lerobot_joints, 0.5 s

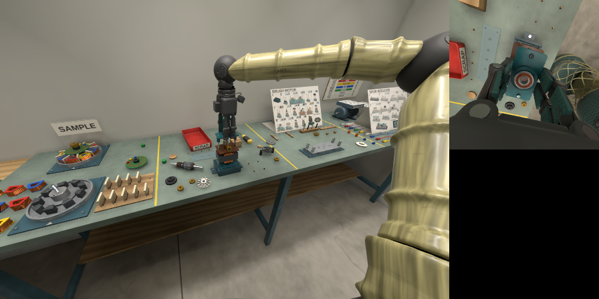R joints 139 41 56 105 125 85 -42, 680 -184 197, -1 -1 -100, -100 -6 1, 47. Torso joints 429. Base. Head -15 33. Camera 136 -25 478, 81 -22 -54, -27 -96 0
{"j1.pos": 139.1, "j2.pos": 40.6, "j3.pos": 56.2, "j4.pos": 104.6, "j5.pos": 124.7, "j6.pos": 84.8, "j7.pos": -42.3, "grip.pos": 42, "t1.pos": 428.8, "forward.pos": 0.0, "left.pos": 0.0, "turn_left.pos": 0.0, "pan.pos": -15.5, "tilt.pos": 33.0}

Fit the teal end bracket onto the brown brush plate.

{"j1.pos": 138.5, "j2.pos": 40.8, "j3.pos": 55.9, "j4.pos": 105.3, "j5.pos": 124.0, "j6.pos": 83.7, "j7.pos": -42.1, "grip.pos": 35, "t1.pos": 428.8, "forward.pos": 0.0, "left.pos": 0.0, "turn_left.pos": 0.0, "pan.pos": -15.6, "tilt.pos": 33.0}
